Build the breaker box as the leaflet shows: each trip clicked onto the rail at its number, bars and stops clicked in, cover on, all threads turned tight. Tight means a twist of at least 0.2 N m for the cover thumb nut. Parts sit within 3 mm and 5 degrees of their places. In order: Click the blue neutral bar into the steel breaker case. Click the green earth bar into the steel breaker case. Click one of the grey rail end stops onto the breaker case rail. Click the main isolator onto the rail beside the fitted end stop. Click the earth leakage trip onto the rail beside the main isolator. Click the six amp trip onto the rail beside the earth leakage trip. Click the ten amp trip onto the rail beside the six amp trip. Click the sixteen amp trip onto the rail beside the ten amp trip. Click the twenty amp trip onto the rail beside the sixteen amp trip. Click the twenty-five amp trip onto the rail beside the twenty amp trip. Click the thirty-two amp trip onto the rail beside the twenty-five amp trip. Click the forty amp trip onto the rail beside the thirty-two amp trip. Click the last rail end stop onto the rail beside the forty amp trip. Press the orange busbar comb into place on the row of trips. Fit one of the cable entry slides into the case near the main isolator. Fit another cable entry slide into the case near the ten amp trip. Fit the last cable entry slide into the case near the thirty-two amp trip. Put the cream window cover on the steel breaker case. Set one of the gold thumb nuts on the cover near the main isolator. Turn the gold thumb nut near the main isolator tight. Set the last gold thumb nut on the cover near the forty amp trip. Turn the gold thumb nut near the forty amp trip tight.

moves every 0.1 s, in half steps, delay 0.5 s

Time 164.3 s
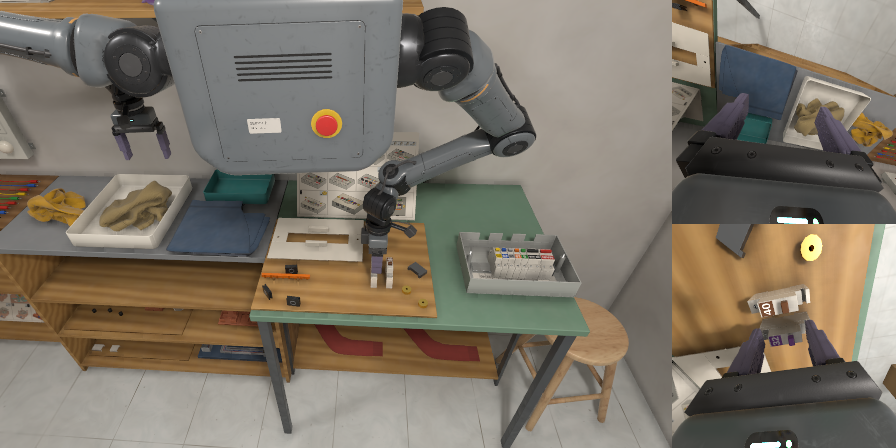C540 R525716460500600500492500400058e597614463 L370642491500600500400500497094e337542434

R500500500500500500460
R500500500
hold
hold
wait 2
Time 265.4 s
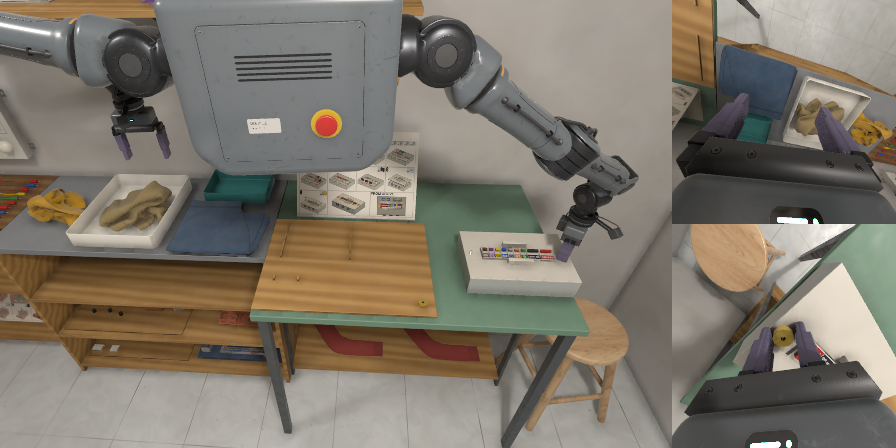C540 R662716465499600500447499415033e613606429 L370642491500600500400500497094e337542434

R501500498500480500500
R500500500
hold
hold
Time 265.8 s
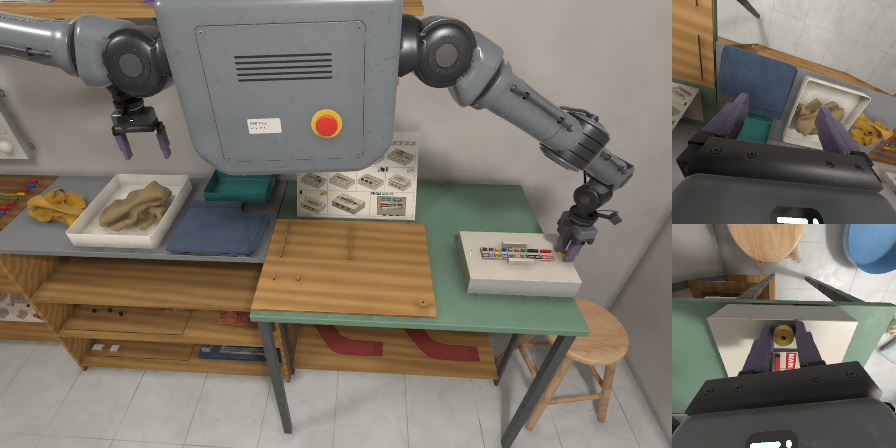C540 R662716465499600500523500403033e615602430 L370642491500600500400500497094e337542434

R500500500500508500500
R500500500500544500500
R500500500500582500500
R500500500499598502500
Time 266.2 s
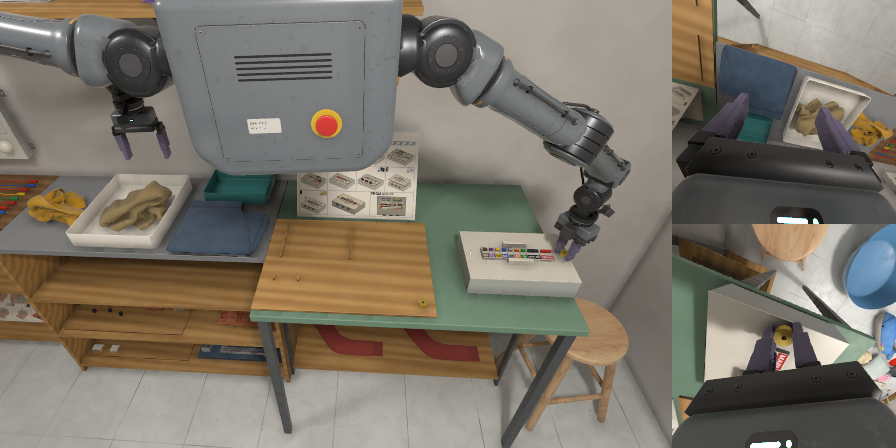C540 R662716465499600500548500412026e616601430 L370642491500600500400500497094e337542434

R500500500499602502500
R500500500499602502500e485522495
R500500500499602502500
R500500500499602502500
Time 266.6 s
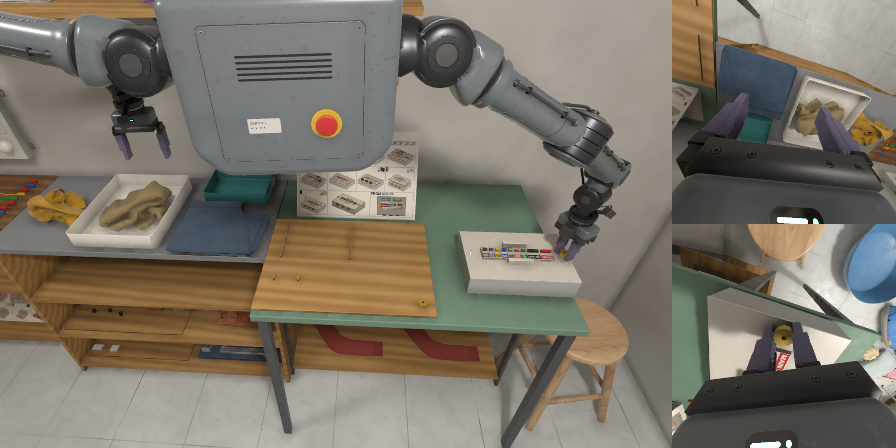C540 R662716465499600500535500406026e616601430 L370642491500600500400500497094e337542434

R500500500499602502500
R500500500499602502500
R500500500499602502500
R500500500499602502500
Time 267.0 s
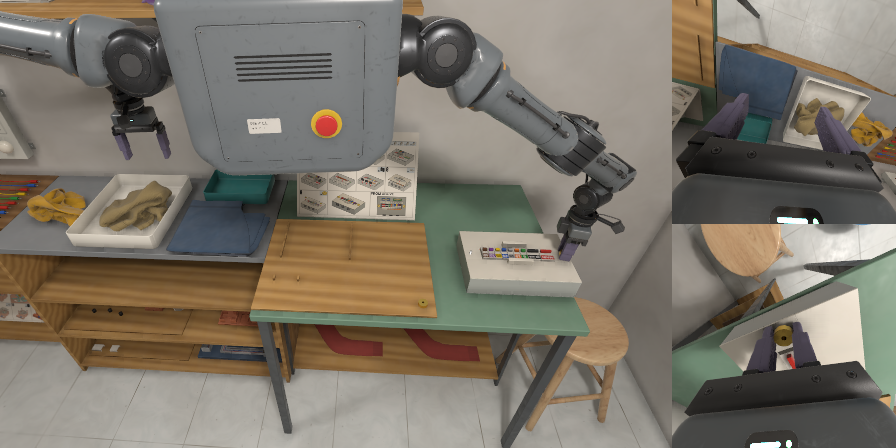C540 R662716465499600501461500408026e613605429 L370642491500600500400500497094e337542434

R500500500499602502500
R500500500499602502500
R500500500501602503500e477524498
R500500500501602503500
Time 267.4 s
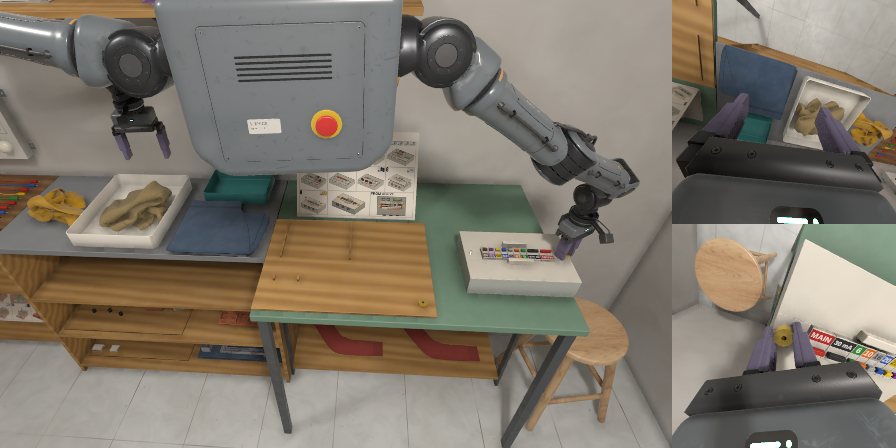C540 R662716465499600501407500462026e611609427 L370642491500600500400500497094e337542434

R500500500501600503500
R500500500501602503500
R500500500502602501500
R500500500500602500500
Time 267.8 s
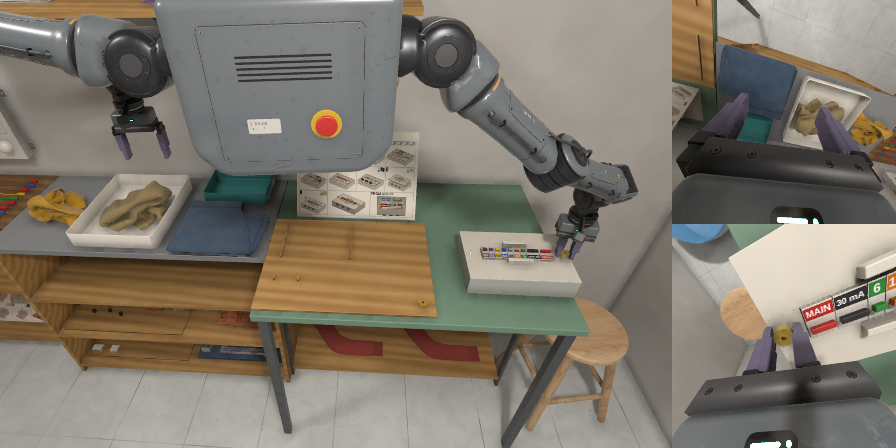C540 R662716465500600501408500538026e607613426 L370642491500600500400500497094e337542434

R500500500501602503500
R500500500502602501500
R500500500500602500500
R500500500500600500500
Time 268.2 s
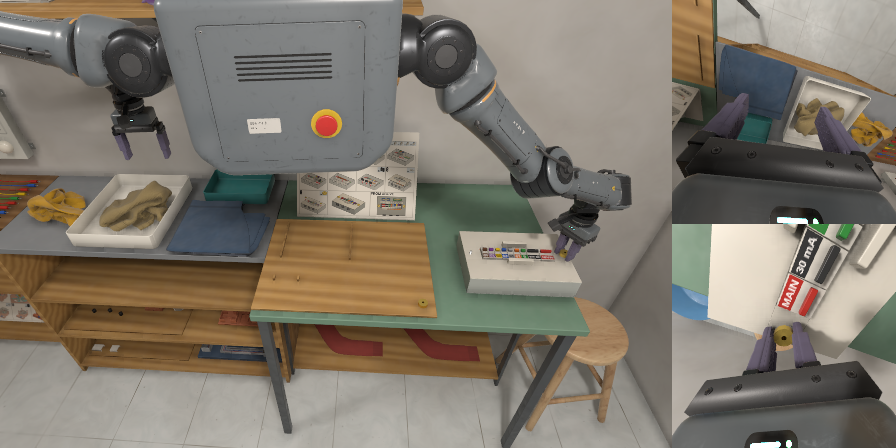C540 R662716465500600501461499592026e602619426 L370642491500600500400500497094e337542434

R500500500500600500500
R500500500500602500500
R500500500499596502500
R500500500501558503500
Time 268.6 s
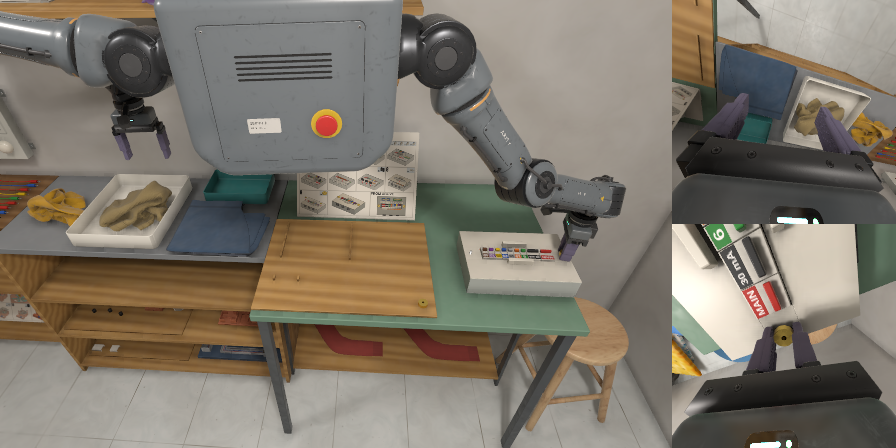C540 R662716465500600501537499593026e595625427 L370642491500600500400500497094e337542434

R500500500500520500500
R500500500500502500500
hold
R500500500500498500510
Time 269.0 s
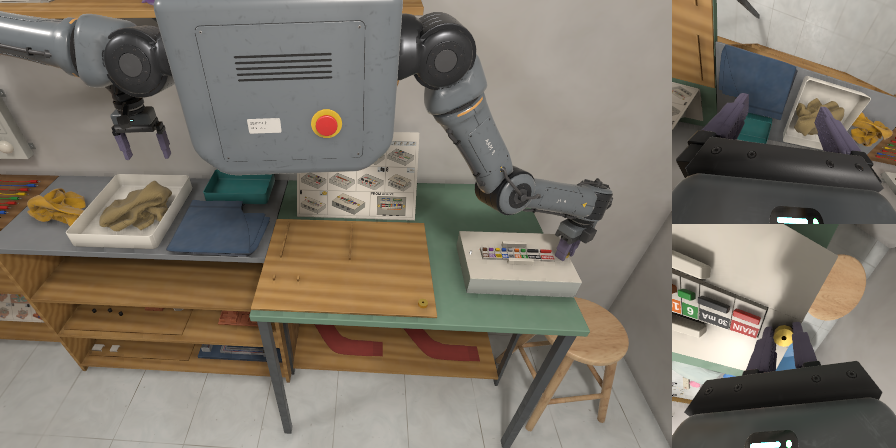C540 R662716465501600500592499540026e587630431 L370642491500600500400500497094e337542434

R500500500500500500507
hold
hold
R500500500500492500500
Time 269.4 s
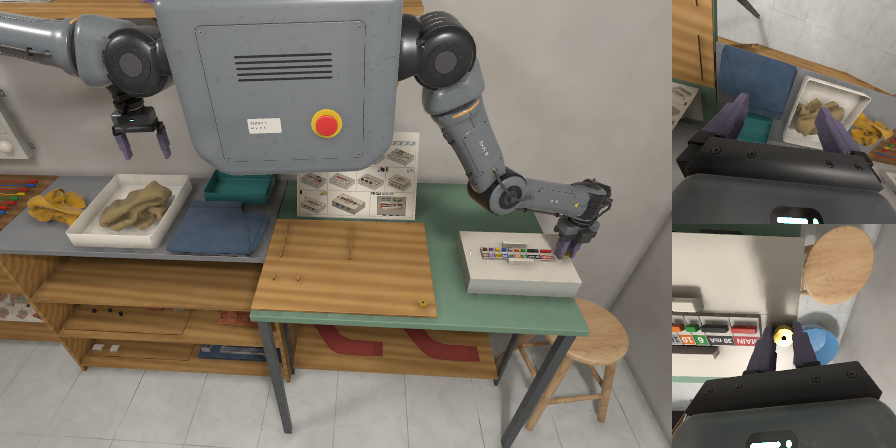C540 R662716465500600500599500515026e585631433 L370642491500600500400500497094e337542434

R500500500500456500500
R502500501501418498500
R503500499501400498500e535478477
R500500500500396500500
R500498500500396500500
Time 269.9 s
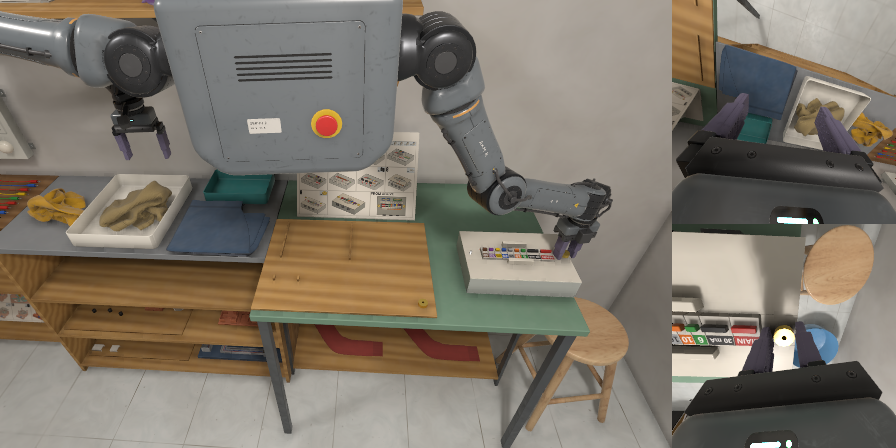C540 R662716465500600500599500515033e585632433 L370642491500600500400500497094e337542434

R499500502502398501500
R500500500500398500500
R500498500500398500500
R498498499500398500500
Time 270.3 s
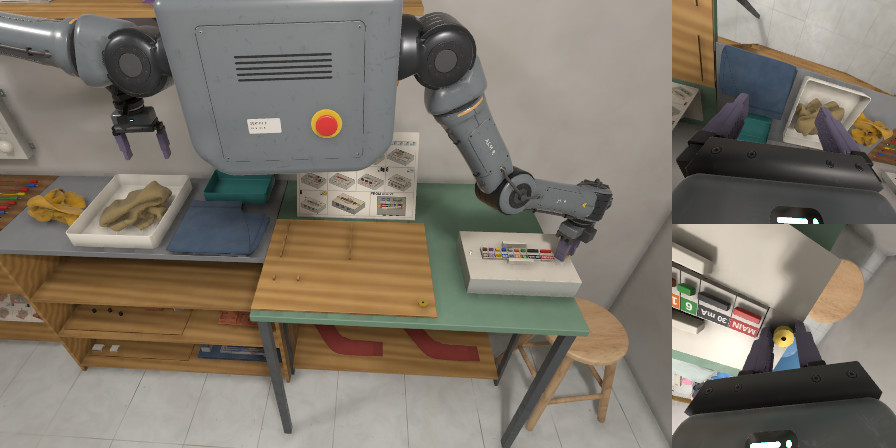C540 R662716465501600501578499562033e589629430 L370642491500600500400500497094e337542434

R500500500500398500500
R500500500500398500500
R500500500500398500500
R498500499500398500500
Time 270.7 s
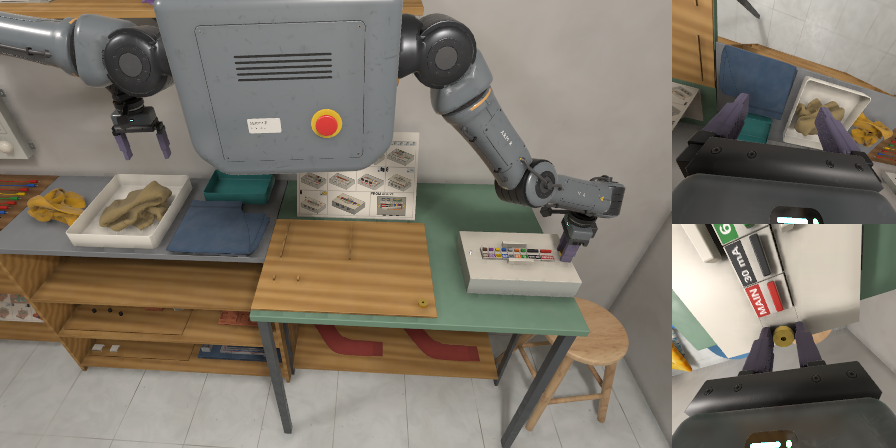C540 R662716465501600501511499599033e597623426 L370642491500600500400500497094e337542434

R500500500502398501500
R500498500500398500500
R500498500500398500500
R500500500500398500500
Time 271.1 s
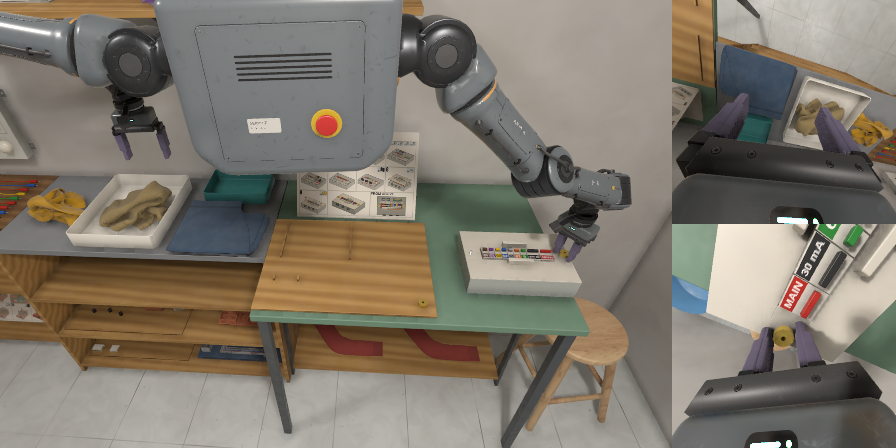C540 R662716465500600501438499578033e604617426 L370642491500600500400500497094e337542434

R502500501501398498500
R500500500501396498500
R498500499500396500500
R500500500500398500500
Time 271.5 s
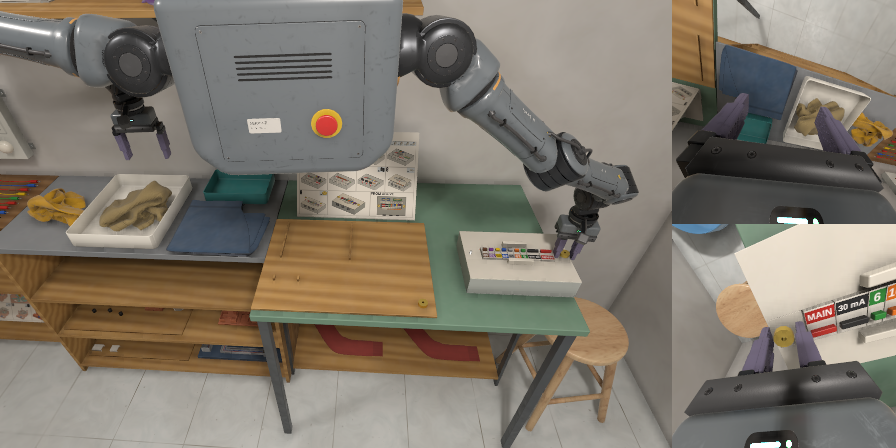C540 R662716465499600501401499511033e608612427 L370642491500600500400500497094e337542434

R502498501500398500500
R500500500500398500500
R500500500501404498467
R500500500500440500500
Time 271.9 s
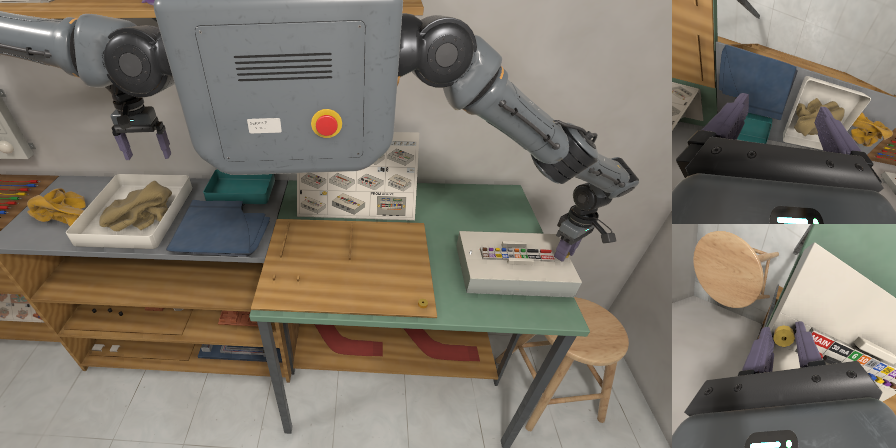C540 R662716465499600501422500438033e612608428 L370642491500600500400500497094e337542434

R501500498500480500500
hold
hold
hold
